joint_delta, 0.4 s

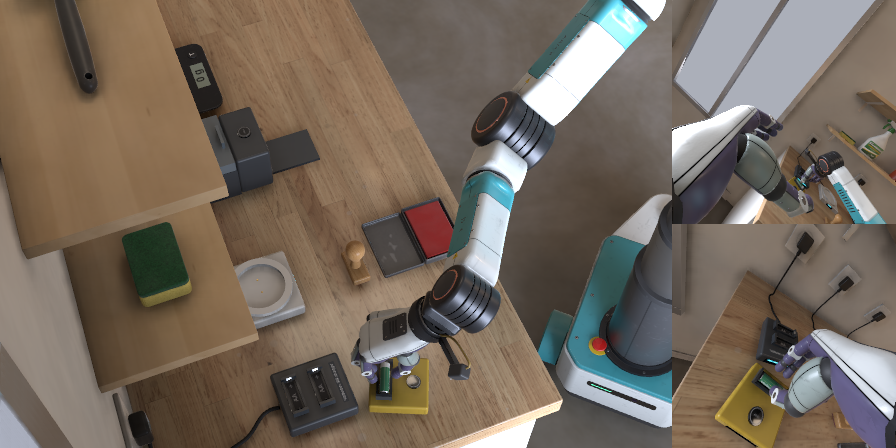R joints 47 26 -27 63 1 -89 73, 644 -382 63, 1 0 -100, 41 -91 0, 20, tips 15 30 122, 23 65 123, 6 65 123, -8 31 78, -18 32 70. L joints 21 25 -12 114 -105 48 -131, 516 44 300, -1 -99 -16, -100 3 -9, 93, tips 15 10 122, 21 -103 119, 4 -105 123, -13 -106 119, -28 -102 98. Torso joints 536. Camera 1232 -144 1435, -49 -25 -84, -42 91 -3

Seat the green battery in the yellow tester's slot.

R501500500500500498500494t500504500i501497500m500495500r500500499l500500501
